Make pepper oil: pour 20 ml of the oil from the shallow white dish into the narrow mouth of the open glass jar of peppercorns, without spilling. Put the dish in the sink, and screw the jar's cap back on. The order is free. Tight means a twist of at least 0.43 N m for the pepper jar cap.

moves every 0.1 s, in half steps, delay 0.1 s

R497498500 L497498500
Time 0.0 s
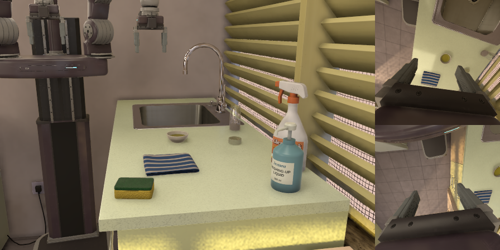C516 R380513567500600499596500527094e329423602 L470521590501600500596499527094e424424623

L506504502498496499500
L521514506497488495500
R499500502 L537528512493480489500
L551538516490472487500
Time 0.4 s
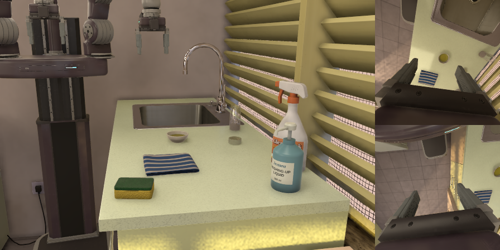C516 R380513567500600499596500527094e329423602 L474525592504600498594497534094e426425623

L560544518489468486500
L565548519490466484500
L565548519488468483500
L566548520488468483500
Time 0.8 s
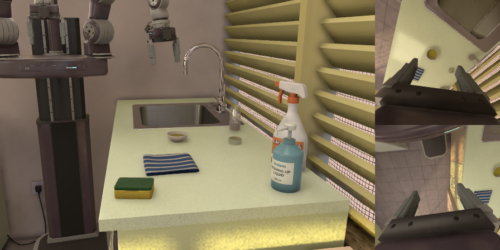C516 R380513567500600499596500527094e329423602 L487535595515598492583492555094e435428621

L568550521488468483500
L570552521488468480500
L572550522488468480500
L572552522487468481500
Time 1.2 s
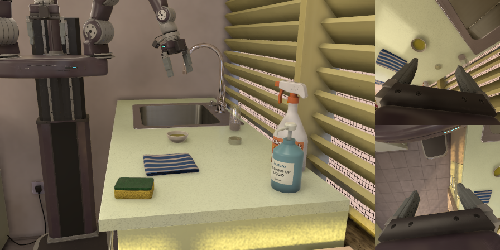C516 R380513567500600499596500527094e329423602 L502546600529595489567488574094e447435620

L574552524485470480500
L575554525486470479500
L575554528486470479500
L578554527485470477500
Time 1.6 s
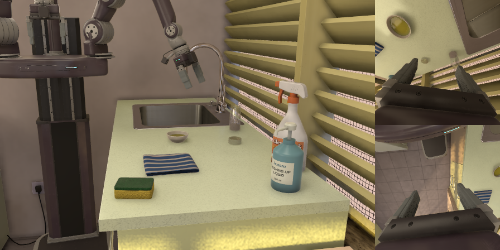C516 R380513567500600499596500527094e329423602 L518557605544589488548488587094e460445620

L579556526484472479500
L580558529484472479500
L581556527483472476500
L581558527482474475500
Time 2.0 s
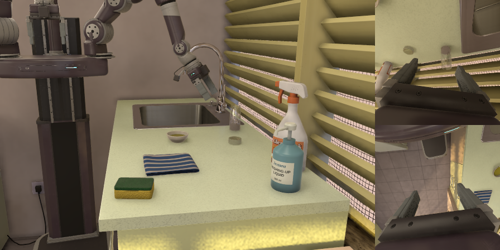C516 R380513567500600499596500527094e329423602 L535569610559580489528493596094e472460622

L572552525484478479500
L558540521488482483500
L536524513492488488500
L513508506
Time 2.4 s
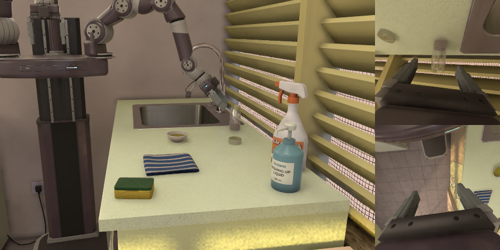C516 R380513567500600499596500527094e329423602 L547579615569572490515499599094e480474624

hold
hold
hold
hold
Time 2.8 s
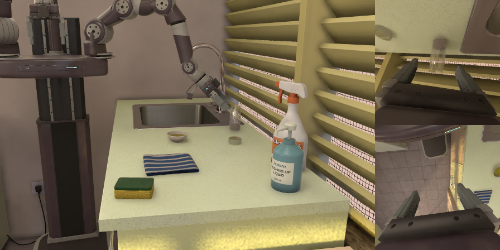C516 R380513567500600499596500527094e329423602 L548579615570571490514500599094e480474624

hold
L497496500
hold
L497496500
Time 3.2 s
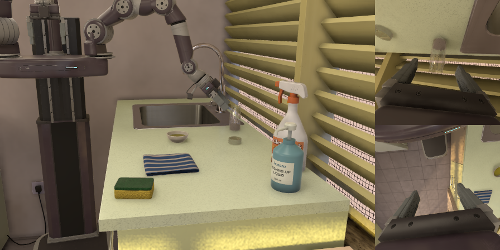C516 R380513567500600499596500527094e329423602 L548579615570571490514500599094e480474624

hold
hold
L513508500500500500478
L530520498
L541532497
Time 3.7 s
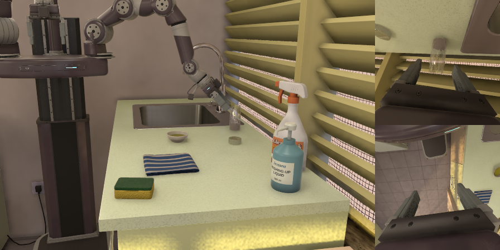C516 R380513567500600499596500527094e329423602 L551581615570571490514500599072e481477624

L544536497
L541536497
L534532497
L525526497
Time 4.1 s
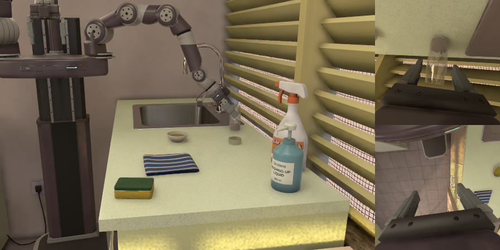C516 R380513567500600499596500527094e329423602 L560589614569571490514500599072e485488624

L518518497
hold
L500500500
hold
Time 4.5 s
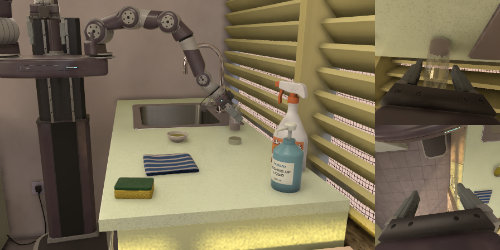C516 R380513567500600499596500527094e329423602 L563591614570571490514500599072e485492623

L497498500498498499470
hold
L497498500500500500500
hold
hold
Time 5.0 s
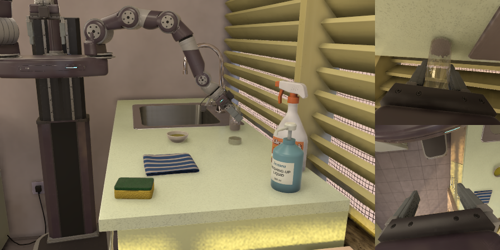C516 R380513567500600499596500527094e329423602 L563591614570571490514500599050e485492623

L499496502500500500491
hold
hold
hold
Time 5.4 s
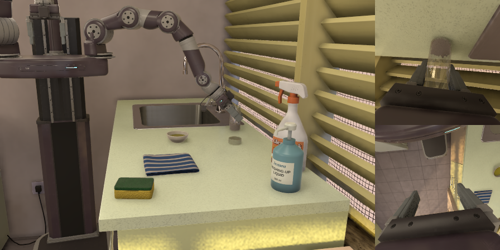C516 R380513567500600499596500527094e329423602 L563591614570571490514500599050e485492623

hold
hold
L497494500
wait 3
L497472500
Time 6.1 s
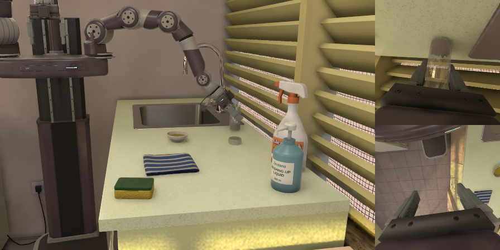C516 R380513567500600499596500527094e329423602 L563591614570571490514500599050e485492623

L493446499
L474430487500504500500
L450432470500508500500
L425454452500512500500
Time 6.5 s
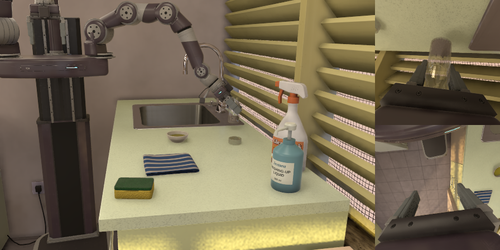C516 R380513567500600499596501527094e329423602 L558579611570571489516500599050e482479622

L410480442500514500500
L403498439500516500500
L403500439500518500500
L401500438500520500500
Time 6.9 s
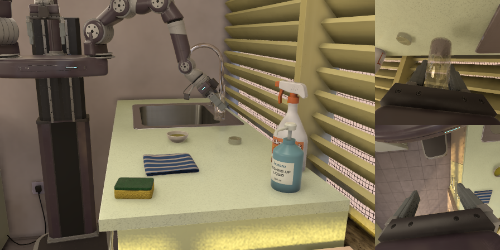C516 R380513567500600499596501527094e329423602 L540577598568571482527499596050e476472615

L400500436500522500500
L400500436499522502500
L400498436499524502500
L400498436500524500500
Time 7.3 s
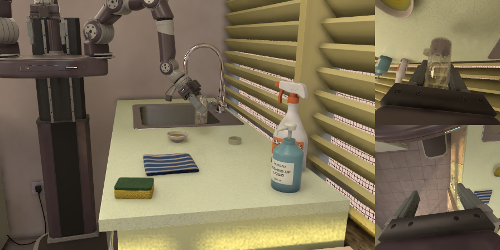C516 R380513567500600499596501527094e329423602 L520577585564571471541500591050e470469606

L398500438500526500500
L398500438499528502500
L398498438497528500500
L398498438497530500500
